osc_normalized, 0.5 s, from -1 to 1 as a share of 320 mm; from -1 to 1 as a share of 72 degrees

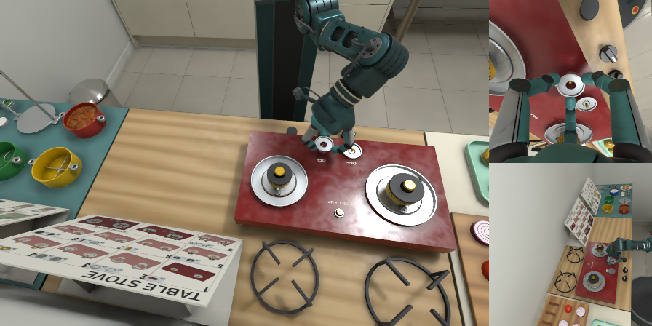R 429 10 94, 0 1 -100, -29 96 1, 42, tips 0 -28 152, 25 15 152, -26 15 152. Base. Camera 789 -173 654, -50 -4 -87, 7 99 -8

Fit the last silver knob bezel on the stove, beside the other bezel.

[0.000, -0.006, -0.016, 0.000, 0.000, 0.000, 0.64, 0.000, 0.000, 0.000, 0.000, 0.000, 0.000, 0.000, 0.000, 0.000, 0.000, 0.000, 0.000]
